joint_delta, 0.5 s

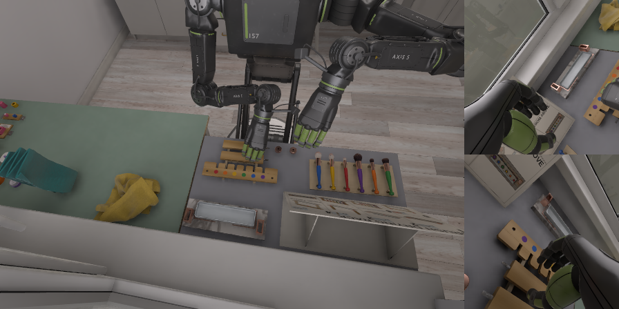R joints 23 5 -64 113 -15 -109 50, 366 2 74, 1 -22 -97, 100 4 0, 43, tips 15 18 124, 21 76 125, 4 76 125, -13 76 122, -28 79 109. L joints 88 57 -77 132 68 -76 54, 411 146 291, 0 0 -100, -92 40 0, 38, tips 15 -20 125, 21 -73 125, 4 -73 126, -12 -74 122, -27 -76 109. Torso joints 431. Base. Camera 819 71 871, -46 -17 -87, -20 98 -8

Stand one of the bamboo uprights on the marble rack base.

R458459416487418445524501t500499500i500500500m500500500r500500500l500500500 L499499499499498500500499t500500500i500500500m500500500r500500500l500500500 B500500500
